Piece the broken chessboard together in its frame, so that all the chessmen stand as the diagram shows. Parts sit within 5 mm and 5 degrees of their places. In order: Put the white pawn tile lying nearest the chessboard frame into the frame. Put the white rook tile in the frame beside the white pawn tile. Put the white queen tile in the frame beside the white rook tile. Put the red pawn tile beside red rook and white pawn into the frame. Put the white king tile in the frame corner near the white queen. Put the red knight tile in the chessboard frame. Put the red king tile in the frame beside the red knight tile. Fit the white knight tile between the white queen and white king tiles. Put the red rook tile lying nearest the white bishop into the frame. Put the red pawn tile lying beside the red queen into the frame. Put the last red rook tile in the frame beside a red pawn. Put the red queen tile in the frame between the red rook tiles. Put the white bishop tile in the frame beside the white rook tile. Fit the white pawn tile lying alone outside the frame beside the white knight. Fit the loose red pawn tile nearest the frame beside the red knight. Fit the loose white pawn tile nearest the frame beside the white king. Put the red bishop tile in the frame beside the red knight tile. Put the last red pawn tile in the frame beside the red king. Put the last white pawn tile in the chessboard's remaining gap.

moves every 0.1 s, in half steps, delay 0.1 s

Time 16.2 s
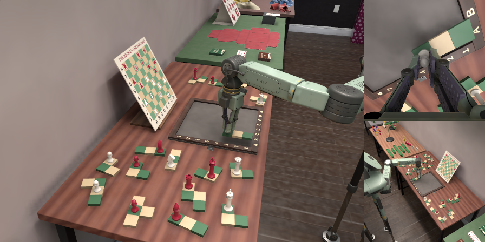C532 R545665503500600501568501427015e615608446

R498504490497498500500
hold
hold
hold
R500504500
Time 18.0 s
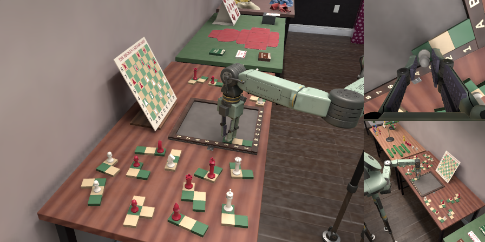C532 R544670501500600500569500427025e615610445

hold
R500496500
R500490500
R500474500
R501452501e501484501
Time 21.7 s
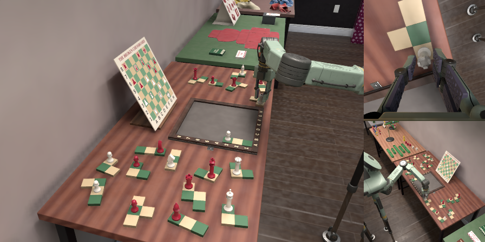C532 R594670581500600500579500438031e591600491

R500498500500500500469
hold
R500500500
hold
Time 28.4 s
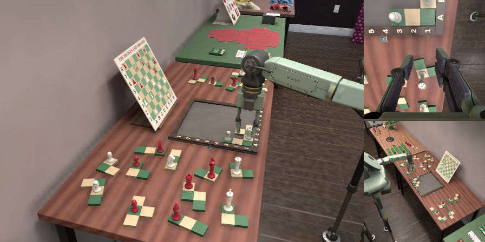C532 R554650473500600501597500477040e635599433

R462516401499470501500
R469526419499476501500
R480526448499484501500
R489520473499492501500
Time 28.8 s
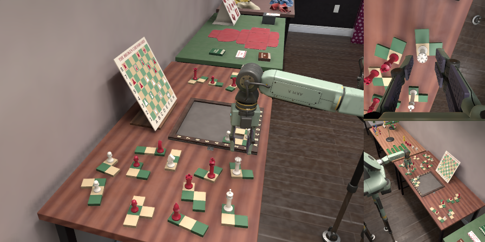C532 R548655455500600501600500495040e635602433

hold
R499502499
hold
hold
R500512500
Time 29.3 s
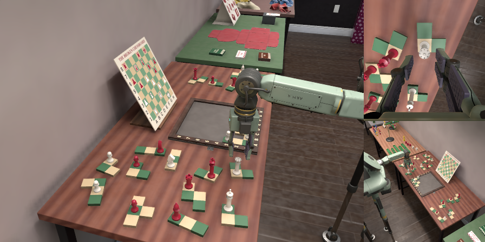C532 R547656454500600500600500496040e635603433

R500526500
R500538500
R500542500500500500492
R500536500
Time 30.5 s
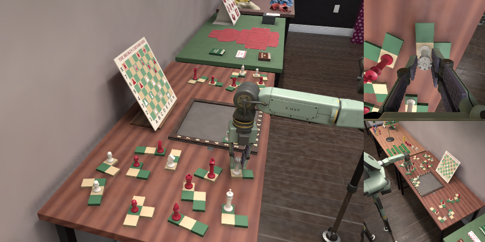C532 R547667454500600500600500496021e635608432

hold
hold
hold
hold
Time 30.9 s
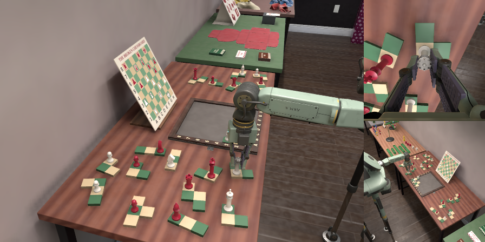C532 R547667454500600500600500496020e635608432

R500498500
R500486500
R500472500
R500458500
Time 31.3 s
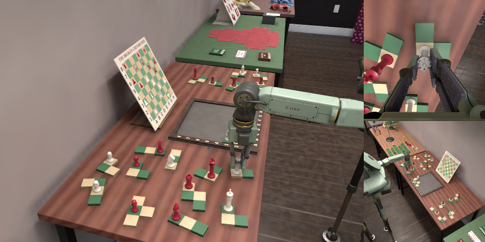C532 R547665454500600500600500496019e635607432

R501450501
R501456501
R500468500
R500484500
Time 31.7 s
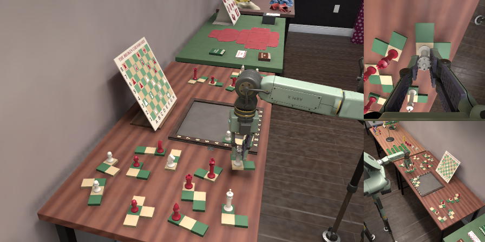C532 R547656454499600500600501496019e635603432

hold
R500500500
hold
R500498500
R502494507500504500500
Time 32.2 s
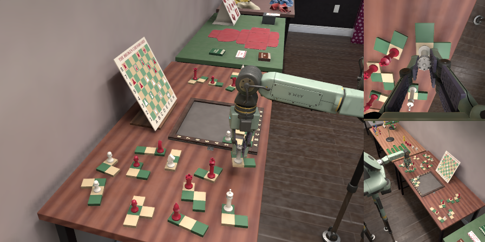C532 R547654454500600500600500496019e635601433

R505484521500514500500
R511468552500532500500
R517454582500550500500
R522454605499566499500
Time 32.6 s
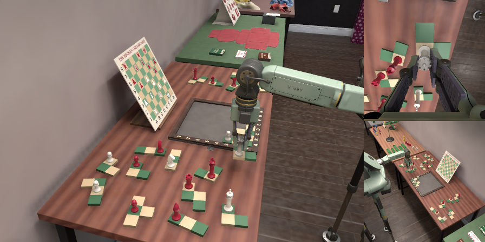C532 R549648465499600500596501474019e634599434

R525466620499576499500
R526484624501580499500
R527494629501582499500
R526500624501578499500
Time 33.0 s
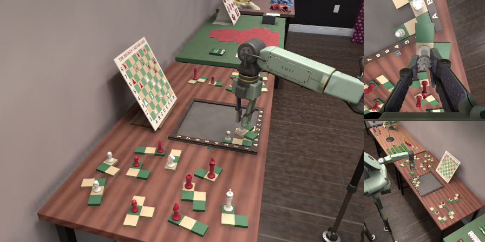C532 R554643488500600500571500429019e629597437

R525500622501578499500
R525502625501580499500
R527510627500580500500
R525528620501574501500
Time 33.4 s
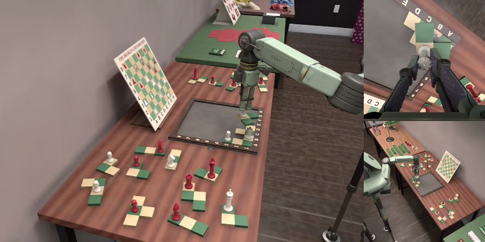C532 R560644518500600499511499401019e615598448

R522548605503566500500
R516564576501550499500
R510568548500530500500
R505550521501512501500
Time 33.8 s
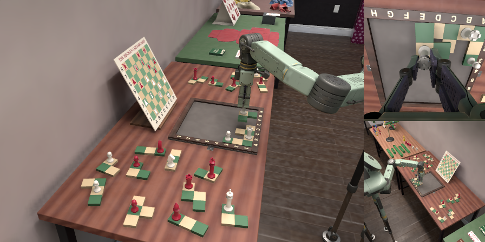C532 R564656536500600499473499404019e606605457

R500526506501504501500
R500510497
hold
hold
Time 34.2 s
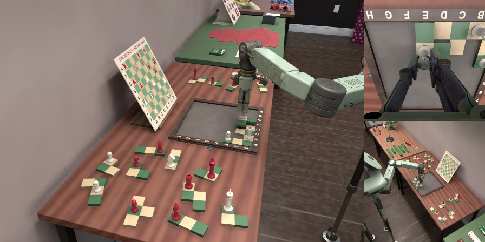C532 R564660536499600500472500404019e606607456

hold
R500506500
R501512499
R501518499
R500520500
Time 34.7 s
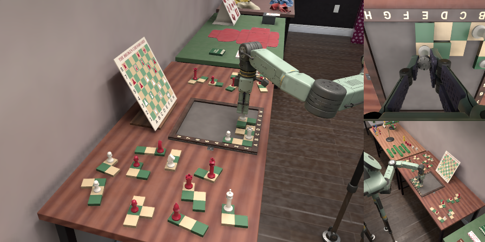C532 R564662536499600500472500404019e606608456

R500516497
R501510496
hold
R500502500
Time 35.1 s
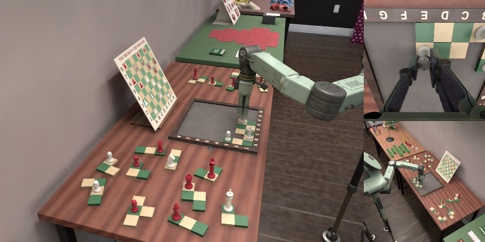C532 R564665536499600500472500404019e606609455

R500502500
hold
R500502500500500500510
hold
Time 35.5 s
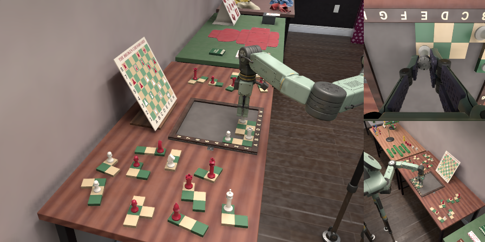C532 R564665536500600500472500404021e606610456

hold
hold
R500498500
R500492500
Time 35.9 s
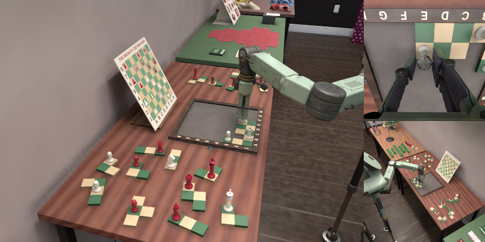C532 R564665536500600500472500404029e606610456

R500482500
R500460500
R500440503
R505430515
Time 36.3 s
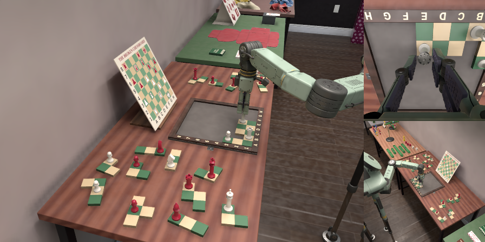C532 R564656536499600500472500404029e606605456

R514434532500500500506
R526452563
R535474588
R543492606
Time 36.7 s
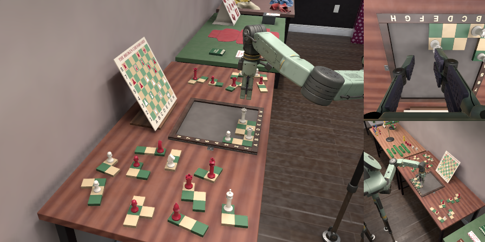C532 R568646545499600500472500404035e604600461

R547498616
R549500617
R547500616
R546500615501498499500
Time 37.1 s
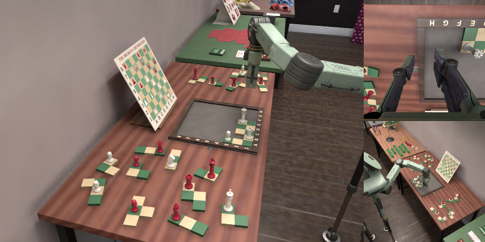C532 R580646573500600499472499404035e593595485

R547500616
R547502616
R549502617
R547508616
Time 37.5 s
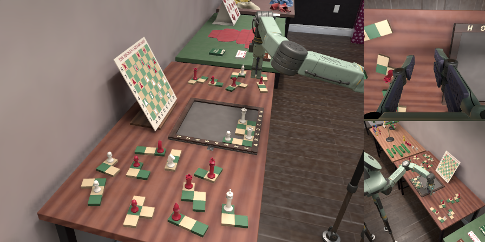C532 R590646599500600499473500404035e590594510

R546516615
R547536619
R546554612
R541564602
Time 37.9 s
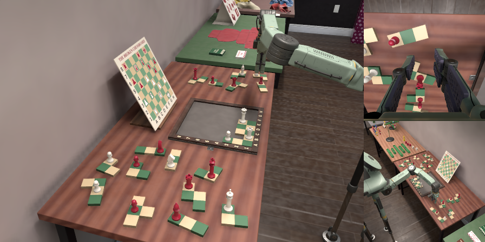C532 R599651621500600499473499404035e591595529

R532560585
R521540553
R512522528
R502508510
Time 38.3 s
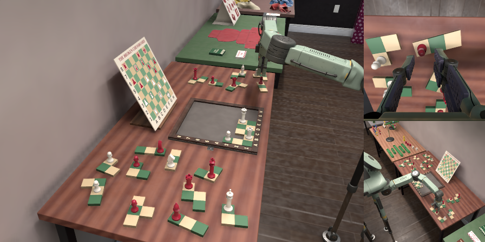C532 R606662637500600499473499404035e596602547

R499504501
hold
hold
R499510499
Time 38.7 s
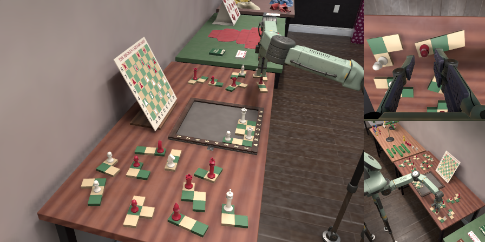C532 R606663637500600500473500404035e596602548

R500524500
R500534500
R500536500500500500492
R499532499
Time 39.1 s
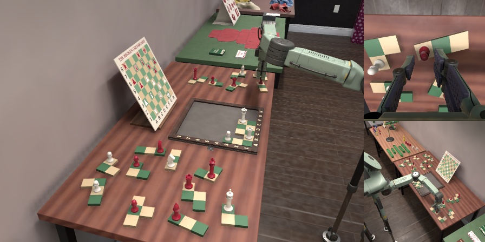C532 R606668637500600500473500404035e595604548

R499524499
R499512501
hold
hold
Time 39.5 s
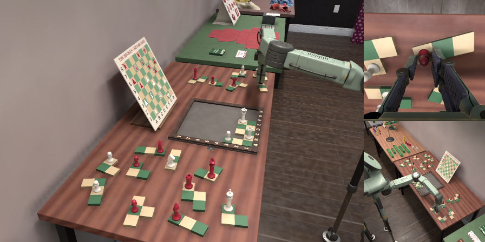C532 R605672638500600500473500404027e595607548

R500500500500500500473
hold
hold
hold
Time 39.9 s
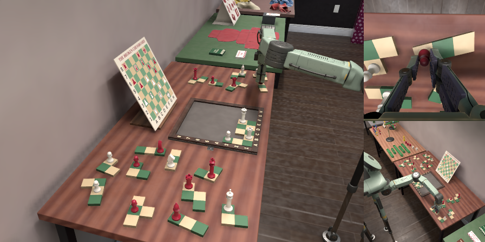C532 R605672638500600500473500404016e595607548

hold
hold
hold
hold
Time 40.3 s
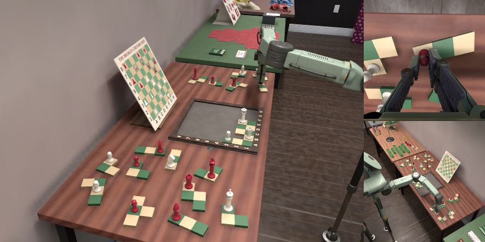C532 R605672638500600500473500404015e595607548

R500496500
R500486500
R500474500
R500458500
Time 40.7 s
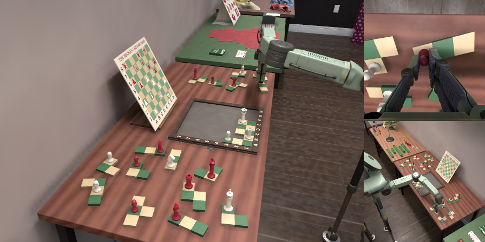C532 R605669638500600500473500404015e595606548

R500448500
R501456499
R500470500
R500484500
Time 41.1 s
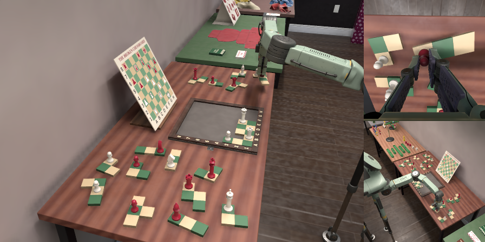C532 R605660637500600500473500404015e596601547

hold
hold
hold
R496498493500498500500
R488494483500496500500
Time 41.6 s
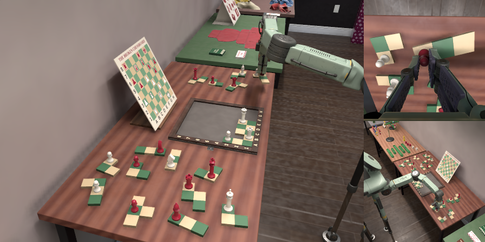C532 R605659637500600500473500404015e596601547

R472486463500488500500
R457476438500482500500
R441468414500476500500
R432466403499472499500
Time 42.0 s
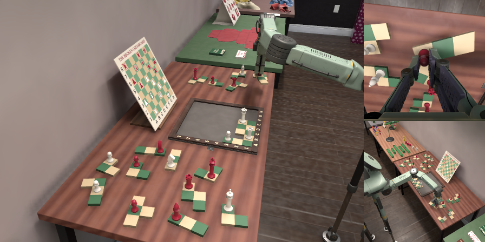C532 R598656627500600501483501402015e593599539

R427466396499470499500
R427466396499470499500
R427472396500470500500
R427482396497470500500
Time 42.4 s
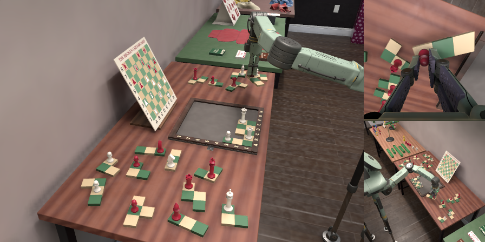C532 R581648602500600501508501400015e590594512

R429492397497470500500
R429498397500470500500
R429500397500470500500
R430500399497470500500
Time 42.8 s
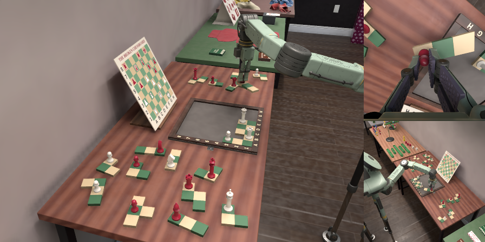C532 R566647580500600501530501405015e592594493

R429500397497470500500
R427500396500470500500
R427500396500470500500
R429500400499470501500
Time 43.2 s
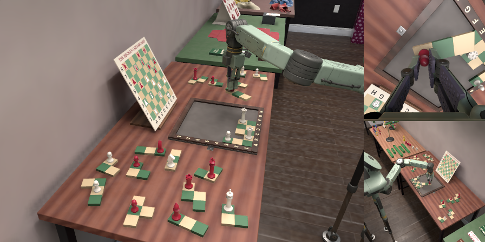C532 R550647557500600501551500414015e596594479

R429500400499470501500
R430500399500470500500
R429500395500470500500
R429502397499470501500
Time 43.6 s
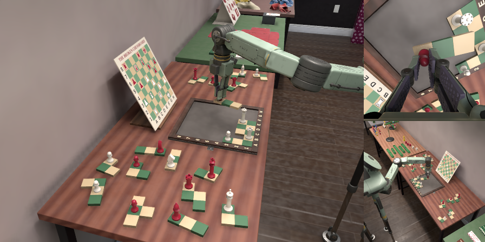C532 R537647537501600501567500426015e598595473

R429508400499472501500
R432516403499472501500
R442538418499476501500
R456560436499480501500
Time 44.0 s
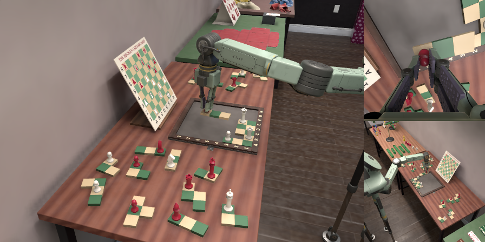C532 R521651514500600501583500444015e599599470

R475570465499490501500
R488568486499496501500
R497548497
R500526500
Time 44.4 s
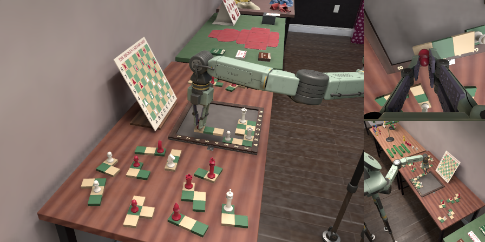C532 R517664509500600500585500448015e598606469

R500508500
hold
hold
R500506503
R499512501
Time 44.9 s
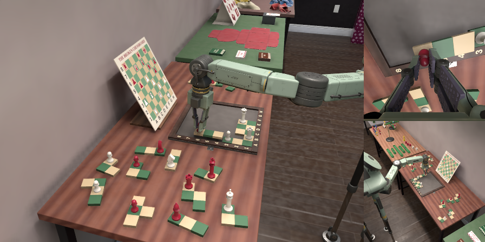C532 R517666509500600500585500448015e598606468

R500518500
R500518500
R501516499
R503512497
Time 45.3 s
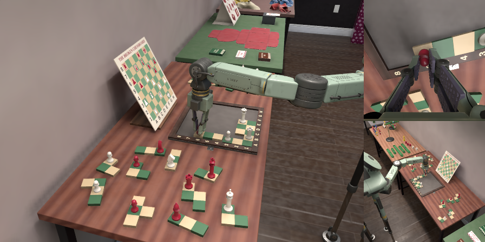C532 R517669509500600500585500448015e598608468

R503506497
hold
hold
R500502500500500500510
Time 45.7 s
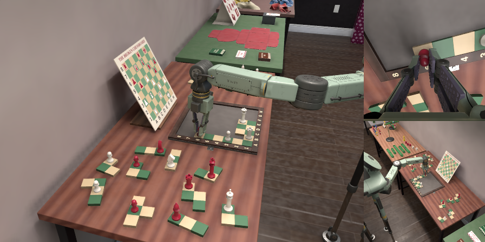C532 R517670509500600500585500448015e598608468

hold
hold
hold
R501498501
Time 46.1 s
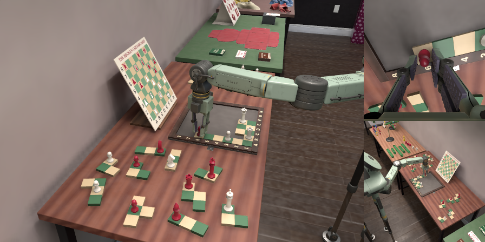C532 R517671509500600500585500448025e598609468

R500492500
R500482500
R500462500
R501442499500498500500
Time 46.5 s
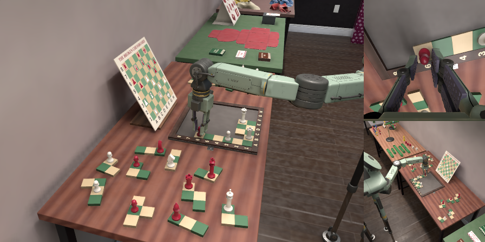C532 R517666509500600500585500448025e598606468

R502428489500492500500
R505428472500482500511
R511446444500462500500
R516466419500444500500
